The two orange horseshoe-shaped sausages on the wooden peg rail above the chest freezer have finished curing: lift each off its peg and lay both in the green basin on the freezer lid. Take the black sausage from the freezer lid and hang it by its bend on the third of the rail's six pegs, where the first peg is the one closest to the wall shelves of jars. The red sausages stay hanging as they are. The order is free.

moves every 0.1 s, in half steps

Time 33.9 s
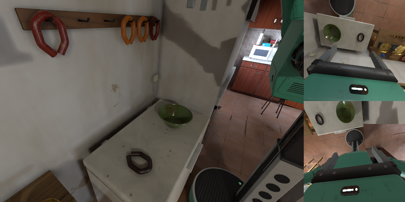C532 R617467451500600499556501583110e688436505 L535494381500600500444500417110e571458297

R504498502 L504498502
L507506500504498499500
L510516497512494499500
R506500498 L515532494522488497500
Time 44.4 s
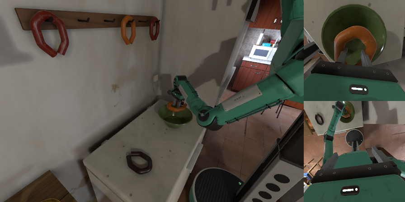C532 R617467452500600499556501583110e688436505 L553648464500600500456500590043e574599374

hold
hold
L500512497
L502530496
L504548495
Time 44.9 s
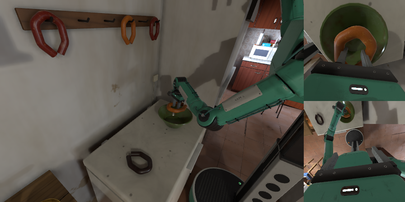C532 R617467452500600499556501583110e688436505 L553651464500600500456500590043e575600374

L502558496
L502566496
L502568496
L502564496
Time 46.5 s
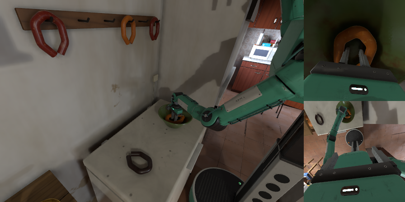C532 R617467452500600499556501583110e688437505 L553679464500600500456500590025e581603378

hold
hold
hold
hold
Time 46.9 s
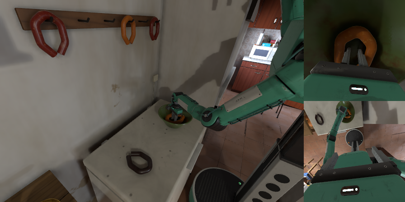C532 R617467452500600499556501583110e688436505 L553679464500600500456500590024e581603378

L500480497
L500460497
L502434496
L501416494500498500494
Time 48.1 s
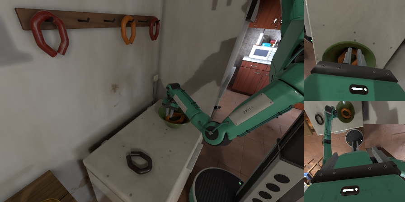C532 R617467452500600499556501583110e688436505 L536651437500600500411500546018e576605355

L447514415500442500500
L448514417500442500500
L448514417500444500500
L448512417500444500500
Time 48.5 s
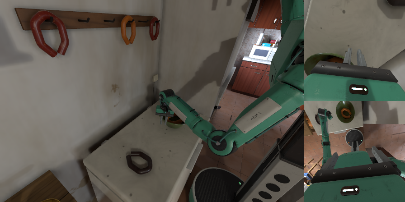C532 R617467452500600499556501583110e688436505 L525654420500600500400500507018e579606345

L450512415500444500500
L450514415500444500500
L448514417500444500500
L448512417500444500500
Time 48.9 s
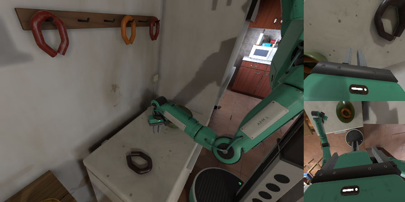C532 R617467452500600499556501583110e688436505 L514658402500600500406500466018e580607338

L448512417500444500500
L448512417500444500500
L450514415500444500500
L449514414500446500500
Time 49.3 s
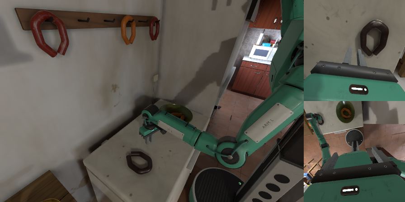C532 R617467452500600499556501583110e688436505 L502661385500600500427501431018e580606334

L448512417498456501500
L452510421498466501500
L463508438500482500500
L476504459500492500500
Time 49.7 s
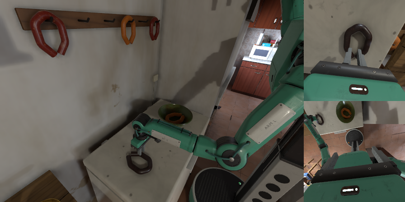C532 R617467451500600499556500583110e688436505 L493663370501600500443501418018e577604331

L488500479
hold
hold
hold
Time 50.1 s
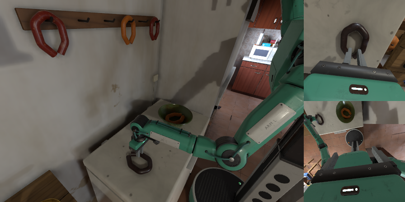C532 R617467452500600499556500583110e688436505 L492664368500600500444500417018e576603330

hold
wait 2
L504496502
hold
hold
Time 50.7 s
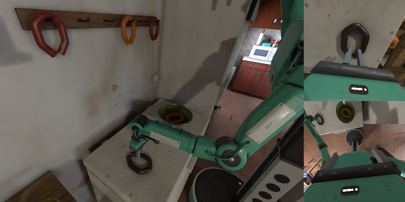C532 R617467451500600499556500583110e688436505 L492663368500600500444500417018e577603330

hold
L506516498
L509536499500498500500
L509556499500496500500
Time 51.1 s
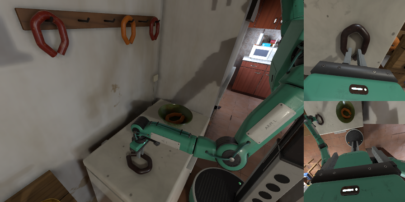C532 R617467451500600499556500583110e688436505 L493667368500600500444500417018e577604331

L506564498
L504562499
L503552500
L503536500
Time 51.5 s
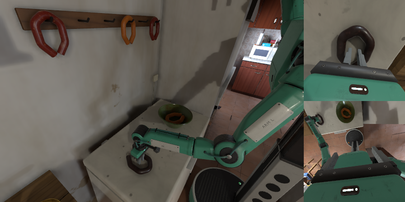C532 R617467452500600499556500583110e688436505 L493680368500600500445500416018e577604335

L504524499500498503526
L504512499
L504502499500500500500
hold
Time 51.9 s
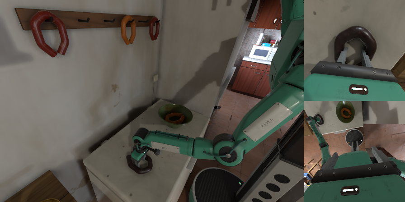C532 R617467451500600499556501583110e688436505 L493684368500600500446500416042e577604336

L502496499
L500484500
L501468502
L503448500
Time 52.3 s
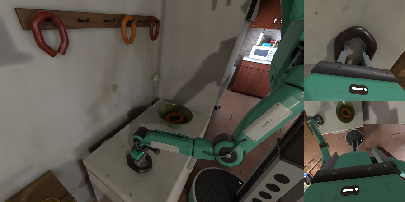C532 R616467452500600499556500583110e688436505 L493681368500600500445500416042e577604335

L504434499e505502489
L503426498
L503430500
L503444500
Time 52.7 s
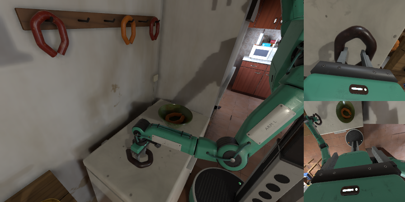C532 R617467451500600499556500583110e688436505 L493668368500600500445500416042e579605331

L504462502
L503480500
hold
hold
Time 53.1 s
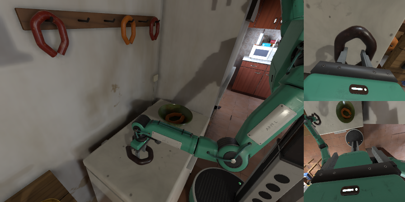C532 R616467451500600499556500583110e688437505 L493663368500600500445500416042e578604330

hold
L499480508
L496460518
L491436533502506503500
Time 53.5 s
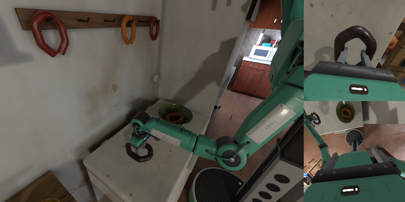C532 R617467451500600499556500583110e688436505 L492658370500600500445500416042e577604331

L487420544503514505500
L481408550506528513500
L479404554508540519500
L481410550509548523500
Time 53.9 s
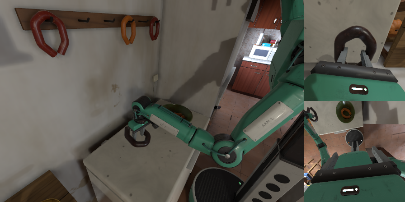C532 R617467452500600499556500583110e688437505 L488640381491599506428497431042e573601332

L484422543508550526500
L483428539505552528500
L484428540504550529500
L484426540502550530500
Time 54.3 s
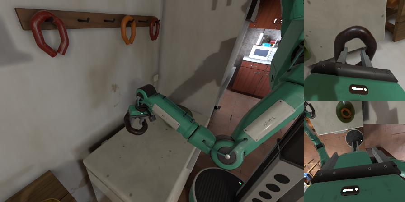C532 R617467451500600499556500583110e688436505 L484625389475595516409483461042e570598328

L484428540500548532500
L483428539499548533500
L486428539496546532500
L486426539494546533500
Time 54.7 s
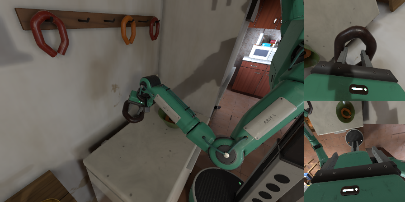C532 R617467451500600499556500583110e688437505 L480611398461588526408461494042e566593324

L486426539494544536500
L486426539492542537500e482480496
L486426539491542539500e480480499
L486426539489540540500
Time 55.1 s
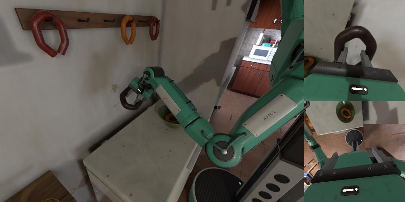C532 R617467451500600499556500583110e688436505 L476596406448578535425439525041e562589322

L487426536487538541500
L488424538486538542500
L488424538481536543500
L486424539482534544500
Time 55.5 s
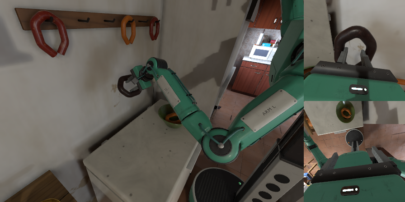C532 R617467451500600499556500583110e688436505 L472581414437565542456425549041e557583321

L486424539482532544500
L488424538481530545500
L491424539479528547500
L489424537477526548500
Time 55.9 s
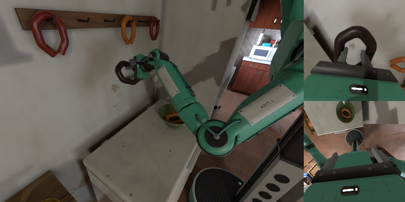C532 R617467451500600499556500583110e688436505 L469566422428549549494425566041e552576321

L489424537476522546500e477474516
L488424538475520547500e478476521
L489424540476520549500
L489424537476518549500
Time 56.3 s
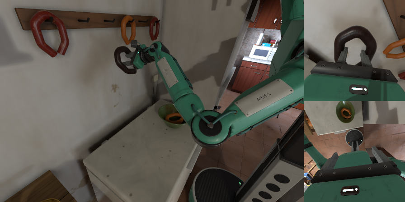C532 R617467452500600499556500583110e688436505 L465551430422532553528443577041e547570324

L491424536473514548500
L491422536473512548500
L491422539474510550500
L489418540474508550500
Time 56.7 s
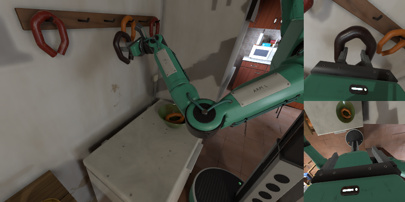C532 R617467451500600499556500583110e688436505 L462536438418514555551473582042e542563328

L490412544473506548500
L488408542479504539500
L488414542485502528500e477464551
L493432535492500516500e484472546
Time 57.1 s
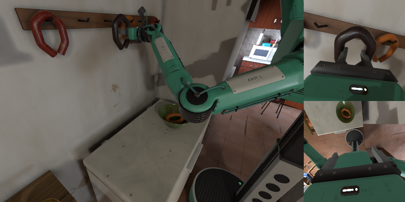C532 R617467452500600499556500583110e688436505 L459518447417501556556498583042e537555336

L497454524e490480534
L501474509500500503500
L503490500
L503496498
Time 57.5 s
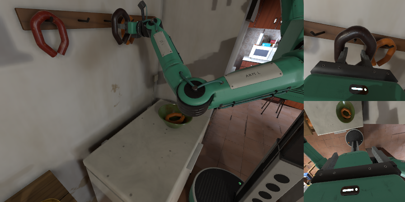C532 R617467452500600499556501583110e688436505 L458514449417500556556500583042e536552340

hold
hold
L491496509
L477496516
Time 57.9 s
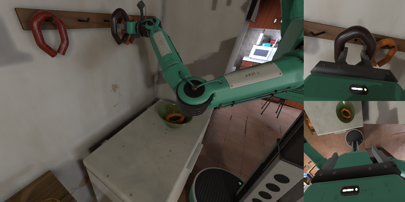C532 R617467451500600499556500583110e688436505 L456514450417500556556500583042e536552341

L461496525
L453498531
L451496535
L451496535
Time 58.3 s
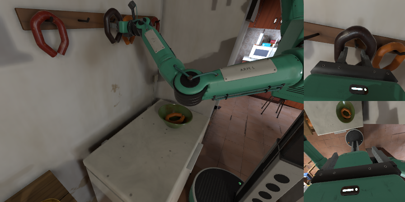C532 R616467452500600499556500583110e688436505 L446514457417500556556500583042e534548349

L455502534
L461510528
L480516517
L495520506
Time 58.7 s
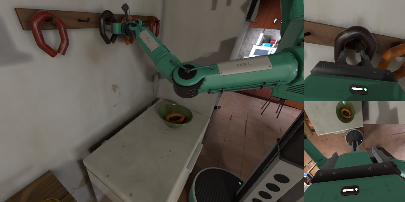C532 R617467452500600499556501583110e688436505 L438518462417500556556500583042e534546358

L503522498
L503518498
hold
L504500499
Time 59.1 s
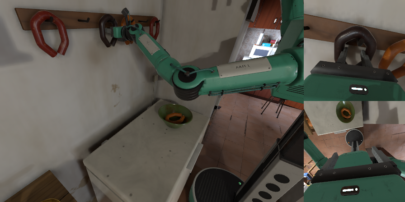C532 R617467451500600499556500583110e688436505 L438521462417500556556500583042e535548358

L504498499
L504496499500500500490
L504496499500500500490
L503498498500500500492
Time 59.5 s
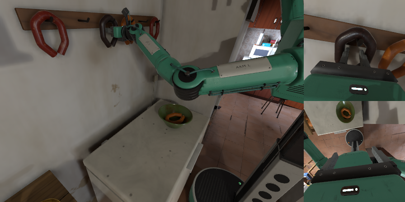C532 R617467452500600499556501583110e688436505 L438521462417500556556500583029e535548358

hold
L503498500
hold
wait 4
L505496497
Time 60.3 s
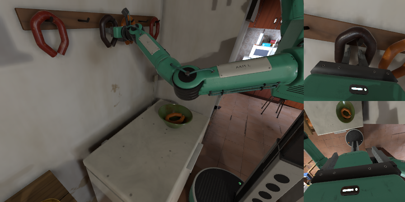C532 R617467452500600499556501583110e688436505 L438521462417500556556500583024e535548358

hold
hold
hold
L516498491
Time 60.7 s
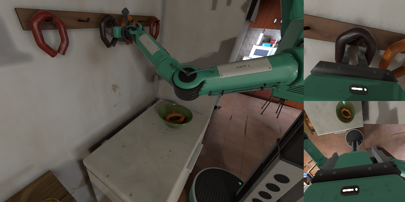C532 R617467452500600499556501583110e688436505 L438521462417500556556500583024e535548357

L532498482e504520482
L547498469
L562498463500500500494
L581496465
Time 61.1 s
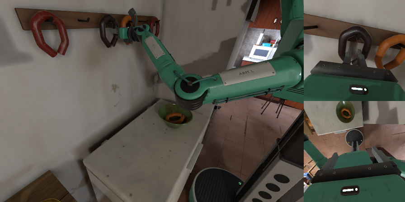C532 R617467452500600499556501583110e688436505 L449521455417500556556500583018e536553349

L597498478
L600500513
L596500549
R503500505 L587500578e509524567
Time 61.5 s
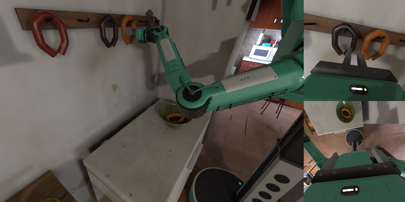C532 R617467451500600499556500583110e688436505 L468521459417500556556500583018e538558346

L575500584e510520576
L561498579e510512576
L549496566
L536496548
